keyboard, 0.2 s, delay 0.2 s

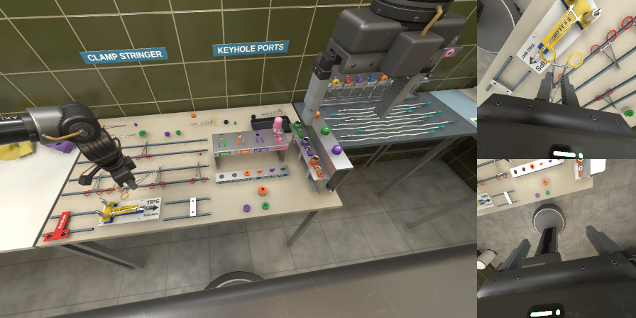R 164 178 229, 0 100 0, 99 0 14, 110. L -381 583 340, 0 100 0, -64 0 76, 19. Base. Camera 700, 0 79 61, 100 0 0

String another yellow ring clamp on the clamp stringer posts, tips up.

L> a20 f2 s18 e9 x4
